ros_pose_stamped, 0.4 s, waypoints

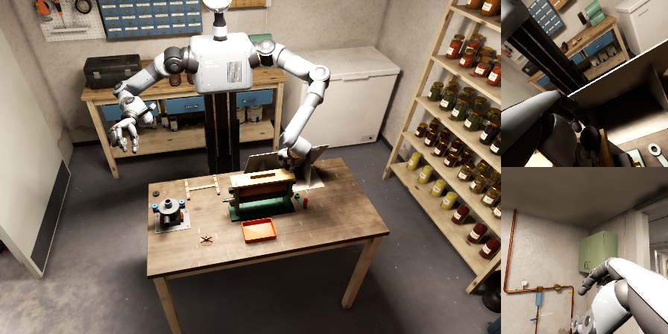R 594 -420 556, 81 14 -57, 52 -63 58, 19, tips 16 22 123, 26 70 125, 6 44 75, -13 40 67. L 475 232 251, 0 1 -100, 96 27 0, 40, tips 17 -19 123, 26 -76 124, 6 -75 125, -13 -40 65. Base. Camera 1579 -203 1288, -73 17 -66, 22 98 1
right_pose: {position: {x: 0.5941, y: -0.4204, z: 0.5563}, orientation: {x: 0.785, y: 0.408, z: 0.444, w: 0.141}}
right_gripper: {position: 0.0188}
right_thumb: {thumb_x: 0.0165, thumb_y: 0.0219, thumb_z: 0.1231}
right_index: {index_x: 0.0256, index_y: 0.0705, index_z: 0.1251}
right_middle: {middle_x: 0.0056, middle_y: 0.0439, middle_z: 0.0750}
right_ring: {ring_x: -0.0131, ring_y: 0.0403, ring_z: 0.0666}
left_pose: {position: {x: 0.4746, y: 0.2322, z: 0.2509}, orientation: {x: -0.606, y: -0.796, z: -0.002, w: 0.002}}
left_gripper: {position: 0.0403}
left_thumb: {thumb_x: 0.0167, thumb_y: -0.0190, thumb_z: 0.1232}
left_index: {index_x: 0.0262, index_y: -0.0761, index_z: 0.1244}
left_middle: {middle_x: 0.0056, middle_y: -0.0755, middle_z: 0.1250}
left_ring: {ring_x: -0.0131, ring_y: -0.0401, ring_z: 0.0653}
base: {forward: 0.0000, left: 0.0000, turn_left: 0.000}

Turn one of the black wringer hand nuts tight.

right_pose: {position: {x: 0.5930, y: -0.4208, z: 0.5569}, orientation: {x: 0.785, y: 0.408, z: 0.444, w: 0.142}}
right_gripper: {position: 0.0187}
right_thumb: {thumb_x: 0.0166, thumb_y: 0.0220, thumb_z: 0.1231}
right_index: {index_x: 0.0258, index_y: 0.0705, index_z: 0.1251}
right_middle: {middle_x: 0.0056, middle_y: 0.0440, middle_z: 0.0750}
right_ring: {ring_x: -0.0133, ring_y: 0.0403, ring_z: 0.0660}
left_pose: {position: {x: 0.4747, y: 0.2321, z: 0.2518}, orientation: {x: -0.225, y: -0.974, z: 0.000, w: 0.001}}
left_gripper: {position: 0.0402}
left_thumb: {thumb_x: 0.0168, thumb_y: -0.0191, thumb_z: 0.1232}
left_index: {index_x: 0.0261, index_y: -0.0758, index_z: 0.1244}
left_middle: {middle_x: 0.0056, middle_y: -0.0756, middle_z: 0.1249}
left_ring: {ring_x: -0.0133, ring_y: -0.0402, ring_z: 0.0660}
base: {forward: 0.0001, left: 0.0000, turn_left: 0.000}
